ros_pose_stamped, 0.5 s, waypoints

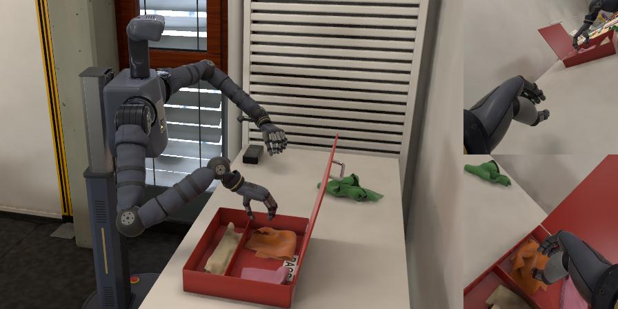R 492 -316 900, 18 1 -98, 98 6 18, 38, tips 15 20 124, 21 73 125, 4 73 125, -12 74 122, -27 76 109. L 540 226 907, 16 -54 -83, -47 69 -55, 21, tips 15 -28 125, 21 -64 126, 4 -65 126, -13 -64 121, -28 -67 110. Base. Camera 482 -1882 1747, -5 92 -38, 100 6 0
right_pose: {position: {x: 0.4925, y: -0.3165, z: 0.8995}, orientation: {x: 0.682, y: 0.726, z: 0.065, w: 0.063}}
right_gripper: {position: 0.0377}
right_thumb: {thumb_x: 0.0147, thumb_y: 0.0205, thumb_z: 0.1241}
right_index: {index_x: 0.0207, index_y: 0.0730, index_z: 0.1253}
right_middle: {middle_x: 0.0041, middle_y: 0.0733, middle_z: 0.1255}
right_ring: {ring_x: -0.0123, ring_y: 0.0736, ring_z: 0.1219}
right_little: {little_x: -0.0273, little_y: 0.0756, little_z: 0.1091}
left_pose: {position: {x: 0.5405, y: 0.2261, z: 0.9067}, orientation: {x: -0.256, y: 0.920, z: -0.295, w: 0.007}}
left_gripper: {position: 0.0210}
left_thumb: {thumb_x: 0.0152, thumb_y: -0.0284, thumb_z: 0.1250}
left_index: {index_x: 0.0210, index_y: -0.0641, index_z: 0.1257}
left_middle: {middle_x: 0.0041, middle_y: -0.0646, middle_z: 0.1255}
left_ring: {ring_x: -0.0127, ring_y: -0.0645, ring_z: 0.1213}
left_little: {little_x: -0.0276, little_y: -0.0673, little_z: 0.1096}
base: {forward: 0.0000, left: 0.0000, turn_left: 0.000}

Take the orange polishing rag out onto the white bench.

right_pose: {position: {x: 0.5023, y: -0.3081, z: 0.8386}, orientation: {x: 0.668, y: 0.744, z: 0.013, w: 0.011}}
right_gripper: {position: 0.0381}
right_thumb: {thumb_x: 0.0148, thumb_y: 0.0207, thumb_z: 0.1241}
right_index: {index_x: 0.0206, index_y: 0.0731, index_z: 0.1253}
right_middle: {middle_x: 0.0041, middle_y: 0.0734, middle_z: 0.1254}
right_ring: {ring_x: -0.0123, ring_y: 0.0737, ring_z: 0.1219}
right_little: {little_x: -0.0270, little_y: 0.0757, little_z: 0.1090}
left_pose: {position: {x: 0.5404, y: 0.2262, z: 0.9068}, orientation: {x: -0.256, y: 0.920, z: -0.296, w: 0.006}}
left_gripper: {position: 0.0208}
left_thumb: {thumb_x: 0.0151, thumb_y: -0.0287, thumb_z: 0.1249}
left_middle: {middle_x: 0.0041, middle_y: -0.0647, middle_z: 0.1255}
